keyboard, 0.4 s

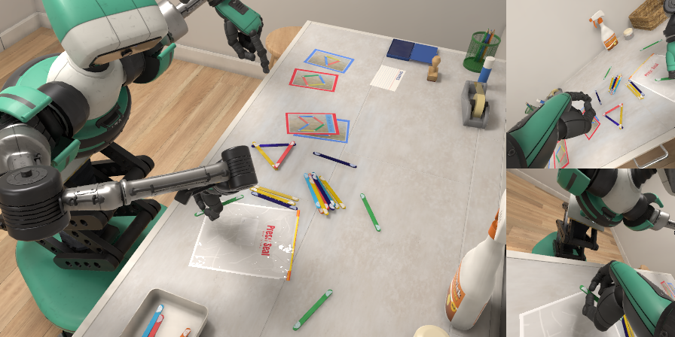R -84 778 712, 0 100 0, -56 0 83, 0, tips 18 35 106, 19 55 108, 6 44 67, -10 42 59, -21 41 54. L -14 588 999, 0 100 0, -92 0 39, 0, tips 32 -78 94, 29 -110 122, 6 -40 64, -10 -38 58, -22 -38 55. Camera 821, 1 68 74, 100 -2 0

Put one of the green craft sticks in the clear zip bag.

R> d54 r12 s12 e39
